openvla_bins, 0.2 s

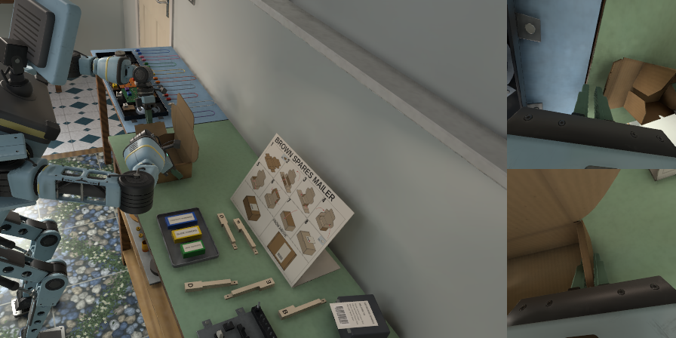R -283 19 1546, 43 52 74, 43 60 -68, 9. L -449 -196 1774, 6 96 27, 45 22 -86, 11. Base. Camera 1017, 14 -78 -61

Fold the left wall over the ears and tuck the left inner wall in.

128 128 128 128 128 128 18 133 115 112 114 131 121 119 128 128 128
